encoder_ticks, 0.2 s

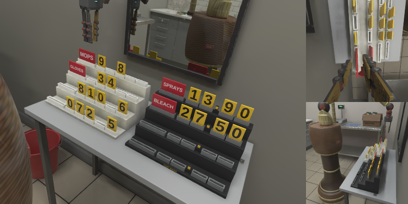R joints -38 44 23 59 0 53 -68, 621 457 1032, 0 0 -100, -96 -26 -1, 30. Torso joints 389. Base. Camera 131 -399 1272, 65 58 -49, 71 -69 13
1619,2553,2311,2718,2049,2650,1278,30,389,0,0,2048

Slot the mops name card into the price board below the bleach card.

1601,2588,2303,2690,2053,2646,1293,30,389,0,0,2048
